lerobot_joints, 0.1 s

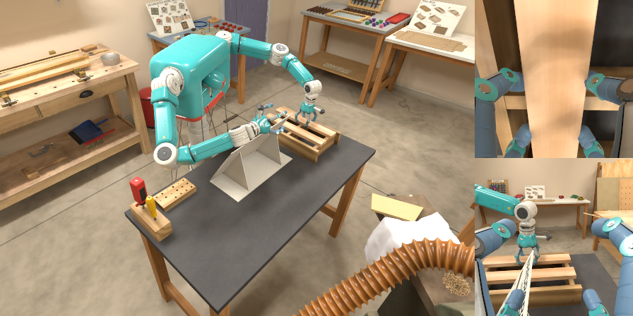R joints 26 53 -20 109 -58 32 -100, 501 -175 345, 43 90 0, 63 -30 -72, 93, tips 0 -53 123, 53 0 123, 0 53 123, -53 0 123. L joints 75 35 -83 59 -90 77 -28, 565 229 97, -5 4 -100, 40 -91 -5, 66, tips 0 41 122, 38 0 122, 0 -38 122, -41 0 122. Torso joints 495. Base. Camera 764 -1235 1033, -29 70 -65, 92 39 1
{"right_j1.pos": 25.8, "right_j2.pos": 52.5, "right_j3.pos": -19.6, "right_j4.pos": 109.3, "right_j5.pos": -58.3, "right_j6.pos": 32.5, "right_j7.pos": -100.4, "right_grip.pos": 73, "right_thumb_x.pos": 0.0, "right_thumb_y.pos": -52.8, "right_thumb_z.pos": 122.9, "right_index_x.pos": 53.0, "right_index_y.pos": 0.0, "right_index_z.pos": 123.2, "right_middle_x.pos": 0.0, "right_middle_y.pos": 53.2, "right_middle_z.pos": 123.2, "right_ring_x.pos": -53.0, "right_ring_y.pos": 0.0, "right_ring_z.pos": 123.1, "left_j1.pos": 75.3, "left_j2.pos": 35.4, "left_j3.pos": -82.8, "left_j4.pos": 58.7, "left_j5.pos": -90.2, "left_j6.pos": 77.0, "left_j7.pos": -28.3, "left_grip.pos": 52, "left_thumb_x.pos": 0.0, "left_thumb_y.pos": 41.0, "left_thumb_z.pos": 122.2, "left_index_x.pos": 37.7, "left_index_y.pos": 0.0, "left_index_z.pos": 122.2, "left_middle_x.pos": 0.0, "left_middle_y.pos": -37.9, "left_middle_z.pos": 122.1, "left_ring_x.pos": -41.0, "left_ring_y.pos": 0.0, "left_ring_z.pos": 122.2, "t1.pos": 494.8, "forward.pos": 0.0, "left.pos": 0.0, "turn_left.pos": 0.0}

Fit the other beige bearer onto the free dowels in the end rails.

{"right_j1.pos": 26.4, "right_j2.pos": 53.2, "right_j3.pos": -19.6, "right_j4.pos": 109.6, "right_j5.pos": -58.3, "right_j6.pos": 32.2, "right_j7.pos": -99.4, "right_grip.pos": 74, "right_thumb_x.pos": 0.0, "right_thumb_y.pos": -53.0, "right_thumb_z.pos": 122.9, "right_index_x.pos": 53.4, "right_index_y.pos": 0.0, "right_index_z.pos": 123.1, "right_middle_x.pos": 0.0, "right_middle_y.pos": 53.2, "right_middle_z.pos": 123.2, "right_ring_x.pos": -53.0, "right_ring_y.pos": 0.0, "right_ring_z.pos": 123.1, "left_j1.pos": 75.3, "left_j2.pos": 35.3, "left_j3.pos": -82.8, "left_j4.pos": 58.7, "left_j5.pos": -90.2, "left_j6.pos": 77.1, "left_j7.pos": -28.3, "left_grip.pos": 40, "left_thumb_x.pos": 0.0, "left_thumb_y.pos": 15.1, "left_thumb_z.pos": 113.8, "left_index_x.pos": 0.2, "left_index_y.pos": -2.0, "left_index_z.pos": 104.2, "left_middle_x.pos": 0.0, "left_middle_y.pos": 0.1, "left_middle_z.pos": 103.6, "left_ring_x.pos": -1.6, "left_ring_y.pos": -2.0, "left_ring_z.pos": 104.8, "t1.pos": 495.1, "forward.pos": -0.1, "left.pos": 0.0, "turn_left.pos": 0.0}
